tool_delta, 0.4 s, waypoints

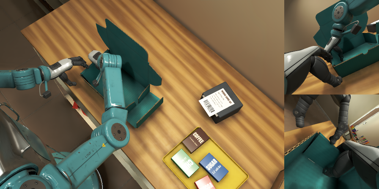R -197 1046 628, 4 99 16, -66 -9 75, 31, tips 15 16 124, 21 61 126, 4 64 125. L -271 1000 561, 45 89 10, -57 37 -73, 69, tips 16 -7 124, 21 -93 126, 4 -90 126. Base. Camera 1858, -1 90 43, 100 2 0

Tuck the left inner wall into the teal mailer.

R500503502499500497469t502527494i499485494m500492497 L514487506500500501491t499496501i500506500m500507500 B500500500
